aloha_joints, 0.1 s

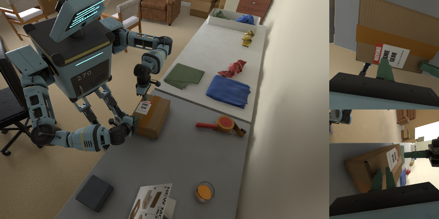R joints 85 29 -73 80 124 -66 -168, 489 -8 123, -31 81 -50, -20 45 87, 11. L joints 108 35 -86 113 87 -92 100, 435 123 157, 0 -1 -100, 38 -93 1, 0. Torso joints 441. Base. Camera 958 -336 905, -39 49 -78, 76 65 3
[1.880, 0.611, -1.507, 1.973, 1.511, -1.605, 1.747, 0.00, 1.489, 0.500, -1.272, 1.395, 2.164, -1.159, -2.939, 0.10, 0.441, 0.000, 0.000, 0.000]

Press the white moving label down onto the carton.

[1.860, 0.550, -1.549, 1.911, 1.472, -1.562, 1.748, 0.00, 1.492, 0.499, -1.278, 1.395, 2.154, -1.155, -2.934, 0.11, 0.440, 0.000, 0.000, 0.000]
